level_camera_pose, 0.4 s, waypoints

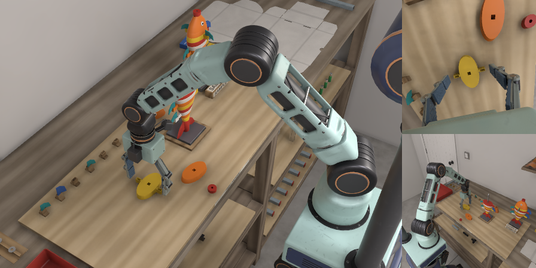R -150 1079 911, 0 100 0, 85 0 -52, 110. Base. Camera 1121, 0 70 71, 100 0 0
R462770478500600500585500448110 B500500500

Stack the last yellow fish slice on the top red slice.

R463772478
